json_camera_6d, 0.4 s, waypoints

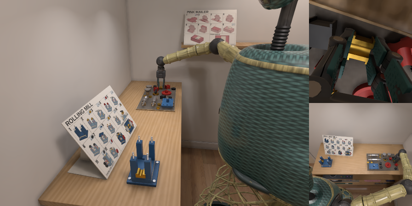R 60 -157 1662, 1 90 44, 99 4 -11, 31. Base. Camera 624, -1 -90 -44
{"arm": {"position": [0.060, -0.157, 1.662], "rotation": [0.117, -0.434, 0.893, 0.993, 0.042, -0.110], "gripper": 0.031}, "base": [0.000, 0.000, 0.000]}

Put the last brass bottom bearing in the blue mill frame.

{"arm": {"position": [0.061, -0.161, 1.660], "rotation": [0.116, -0.435, 0.893, 0.993, 0.042, -0.109], "gripper": 0.021}, "base": [0.000, 0.000, 0.000]}
